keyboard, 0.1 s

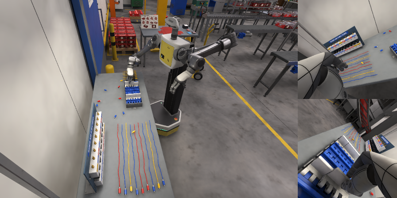R -164 955 1308, -24 96 -11, 18 -7 -98, 0, tips 17 43 134, 17 62 135, 7 49 68, -12 47 60. L 252 663 850, 0 100 0, 86 0 51, 104, tips 9 10 133, 25 -112 135, 6 -113 135, -11 -113 131. Base. Camera 1066, 4 68 74, 100 -5 0

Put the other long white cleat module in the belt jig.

R> f4
